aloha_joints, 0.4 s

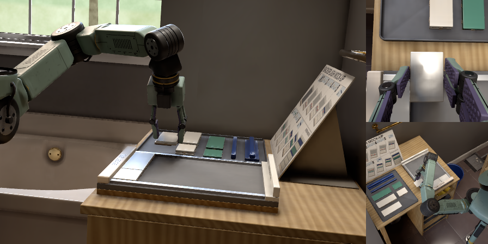R joints -60 115 73 119 80 105 -130, 652 45 90, 18 36 -92, 94 -35 4, 51. Torso joints 570. Base. Camera 378 -1171 360, 24 95 -19, 97 -23 7
[-1.045, 2.001, 1.281, 2.070, 1.396, 1.838, -2.268, 0.42, 0.570, 0.000, 0.000, 0.000]

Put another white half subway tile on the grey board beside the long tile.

[-0.912, 2.024, 1.330, 2.071, 1.364, 1.820, -2.396, 0.36, 0.570, 0.000, 0.000, 0.000]
